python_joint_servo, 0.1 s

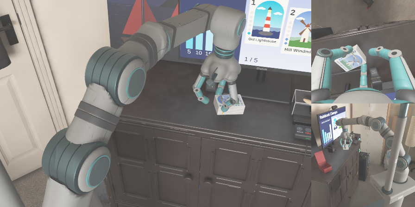R joints -29 34 7 63 4 79 -67, 619 270 87, -7 4 -100, -8 100 4, 59, tips 0 -45 178, 26 15 175, -36 24 178. Camera 53 -435 862, 33 68 -66, 88 -48 -5
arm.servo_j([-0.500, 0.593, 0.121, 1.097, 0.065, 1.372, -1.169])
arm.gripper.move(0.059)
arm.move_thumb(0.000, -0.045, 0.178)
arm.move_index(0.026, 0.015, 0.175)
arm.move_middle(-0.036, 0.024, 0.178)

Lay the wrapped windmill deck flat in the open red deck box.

arm.servo_j([-0.563, 0.552, 0.115, 1.117, 0.071, 1.417, -1.183])
arm.gripper.move(0.044)
arm.move_thumb(0.000, -0.036, 0.176)
arm.move_middle(-0.029, 0.010, 0.174)
